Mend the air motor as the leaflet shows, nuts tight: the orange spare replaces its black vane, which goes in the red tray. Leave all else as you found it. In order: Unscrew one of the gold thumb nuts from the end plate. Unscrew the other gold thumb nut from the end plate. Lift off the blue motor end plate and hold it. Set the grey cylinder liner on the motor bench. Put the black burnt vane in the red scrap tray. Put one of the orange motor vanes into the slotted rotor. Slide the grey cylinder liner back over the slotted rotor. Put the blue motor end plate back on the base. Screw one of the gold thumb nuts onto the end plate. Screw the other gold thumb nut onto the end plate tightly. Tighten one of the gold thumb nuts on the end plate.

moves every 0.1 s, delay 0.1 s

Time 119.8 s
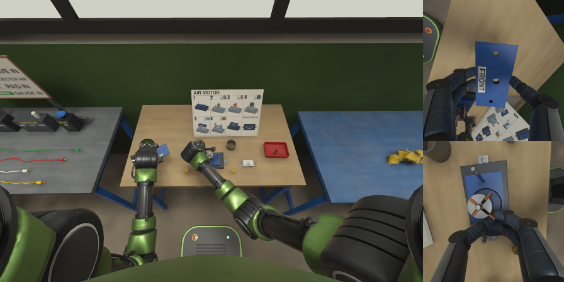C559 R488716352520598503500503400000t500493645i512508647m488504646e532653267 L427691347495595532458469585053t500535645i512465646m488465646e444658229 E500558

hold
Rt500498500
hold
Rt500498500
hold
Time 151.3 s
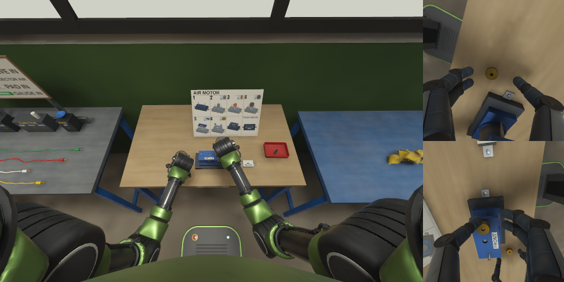C559 R511708348500600500500500400033t500472647i512522646m488522646e548658251 L460724339500600500465500594069t500543645i512458646m488457646e441659239 E500558

R468499510t500502499
R484500529t500498500
R505500532t500497501
R517499524t500497501
R519499512
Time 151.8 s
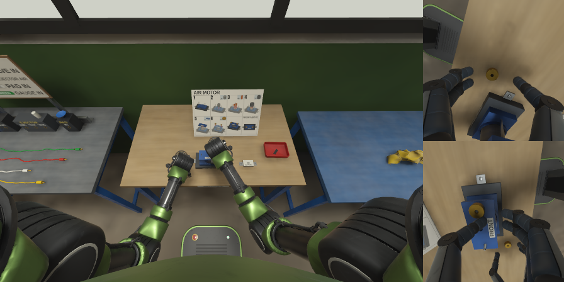C559 R502708350500600500501500400023t500481644i512522646m488522646e545657258 L461724339500600500465500594069t500543645i512458646m488457646e443659241 E500558

Rt500496501
hold
Rt500501500
hold
Rt500503499
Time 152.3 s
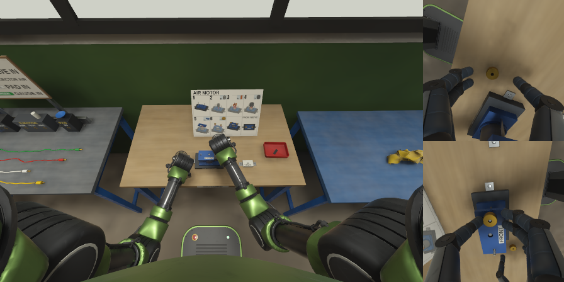C559 R506708354499600500501500400031t500473646i512522646m488522646e544657258 L460724339500600500465500594069t500543645i512458646m488457646e441659240 E500558

R500500501t500499499i500504500m500504500 L500502499t500491500i500509500m500509500
R500499505 L501508498t500488500i500512500m500512500
R501493504t500499499i500504500 L502513498500500499500t500488500i500512500m500512500
R502481499m500502500 L502516498t500488500i500512500m500512500
R510473492503503500500 L501513499t500488500i500511500m500512500
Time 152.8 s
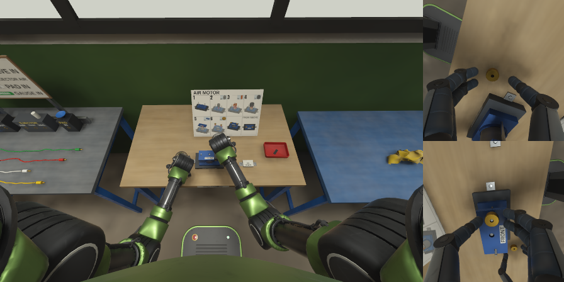C559 R506708355500600500501500400035t500473645i512525646m488525646e544657259 L461726339500600500465500594049t500533645i512467646m488467646e442659240 E500558

R523472488506508501500 L500508499t500488500i500511500m500512500
R538478485509513501500 Lt500496500i500504500m500504500
R548485485511516502500 Lt500496498i500503499m500503499
R554491484512517502500 Lt500497500i500502500m500503500
R556495484513518503500 Li500504500m500504500
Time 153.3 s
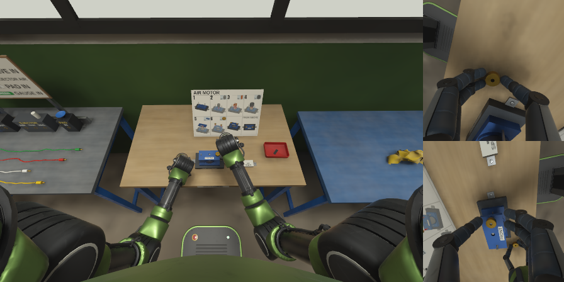C559 R516698351499600508489508401036t500473645i512526646m488526646e549658250 L461730339501600500465500594024t500521645i512479646m488479646e442659241 E500558

R556496484513518504500 Lt500498501i500503501
R553496485513517504500 Lt500501500i500501500m500500501
R547496487511515504500 Lt500494498i500503499m500504499
R537497489509512503500 Lt500488495i500508497m500509497
R525497493506508502500 Lt500484493i500510496m500512495
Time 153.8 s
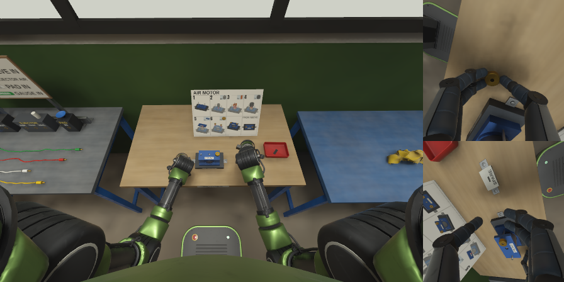C559 R540696345497596528463525410036t500473645i512526646m488526646e555658230 L461729339501600500465500594018t500518645i512482646m488482647e442659241 E500558

R514499495 Lt500487494i500511496
R506499498 Lt500487495i500512496m500513495
hold
hold
hold
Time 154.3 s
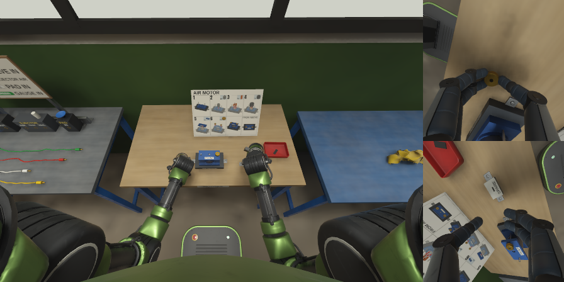C559 R545696344497595531458527413036t500473645i512526646m488526646e556657227 L461730339501600500465500594016t500516644i512482646m488483646e442659241 E500558

L500492499
L500478499
L501462500
L501449500
L506444504500497500500
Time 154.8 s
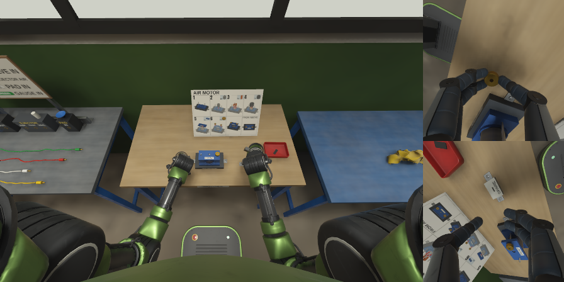C559 R545696344498595531458528413036t500473645i512526646m488526646e556657227 L461724339501600500465500594016t500516644i512482646m488483646e442659240 E500558

L515446510500493500500
L526455519500488500500
L536469527499484500500
L540481531499481500500
L541488531499481500500
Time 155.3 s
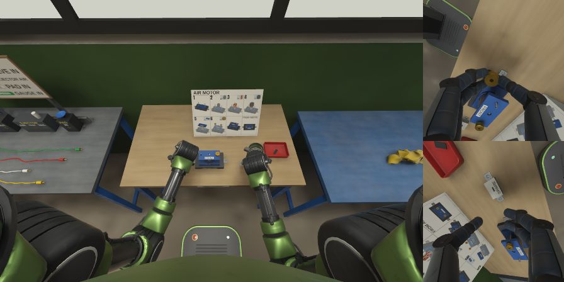C559 R545696344498595531458528413036t500473645i512526646m488526646e556658228 L468705345501600500455500589016t500516644i512482646m488483646e445659249 E500558

L536491527500483500500
L528493520500487500500
L518495513500491500500
R499499498 L509497506
hold
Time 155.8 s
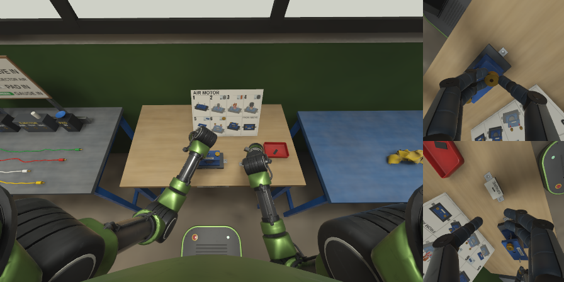C559 R545696344498595531458527413036t500473645i512526646m488526646e555657227 L481701355500600500436501577016t500516644i512482646m488483646e453655264 E500558

L501499500
hold
hold
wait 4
L498499499
hold
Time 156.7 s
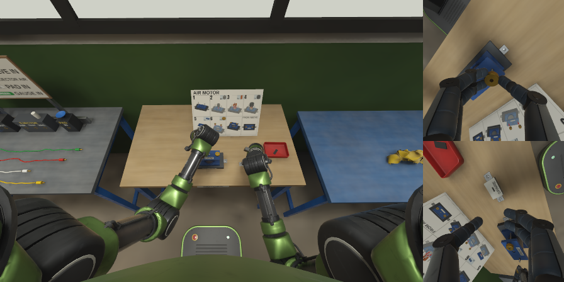C559 R545696344497595531458527413036t500473645i512526646m488526646e556657227 L482701356501600500435501576016t500516644i512482646m488483646e454655266 E500558

hold
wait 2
L500501499
L500503498
L500505498
L500506498
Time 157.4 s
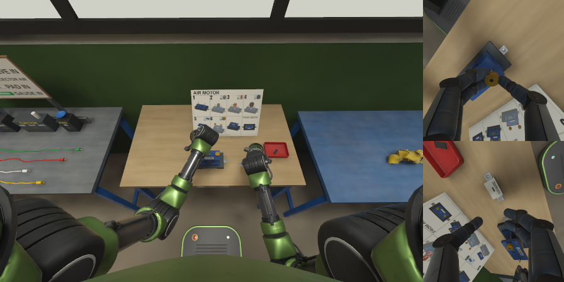C559 R545696344498595531458527413036t500473645i512526646m488526646e556657227 L482701356501600500435501576016t500516644i512482646m488483646e454655266 E500558

L500507499
L500507499
L500507499
L500507499t500488496i500513495m500512496
L500507499501500500500
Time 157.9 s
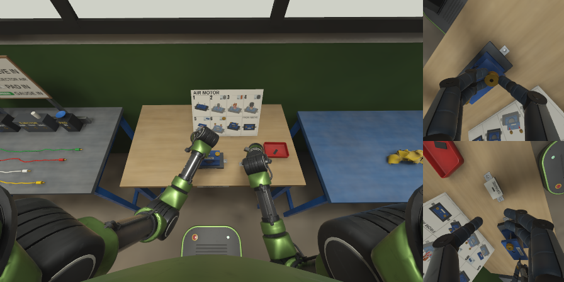C559 R545696344498595531458527413036t500473645i512526646m488526646e556657227 L482704355500600499435501576016t500516644i512482646m488483646e454655266 E500558

L499507499
L500499499500500500500
L499497499
hold
hold
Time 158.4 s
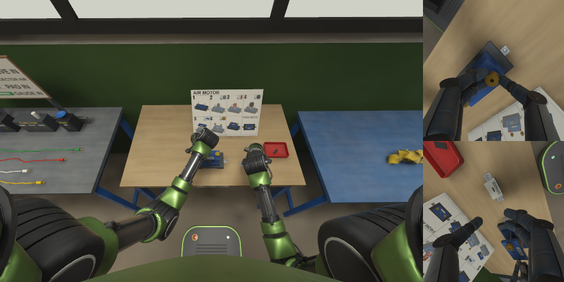C559 R545696344497595531458527413036t500473645i512526646m488526646e555657227 L482706356500600500435500576016t500516645i512483645m488483646e454655266 E500558

hold
hold
L499494498
L499489499
L499486499
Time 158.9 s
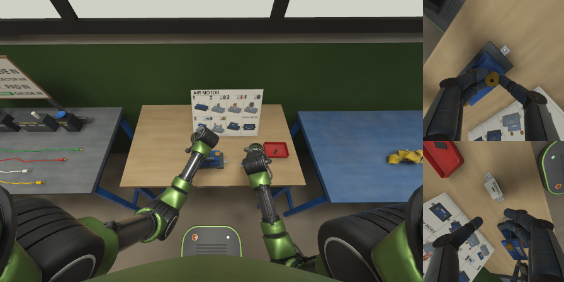C559 R545696344497595531458527413036t500473645i512526646m488526646e555657227 L482705355500600500435501576016t500516645i512483645m488483646e454655265 E500558

L500487499
L500491499
hold
L500497499
hold
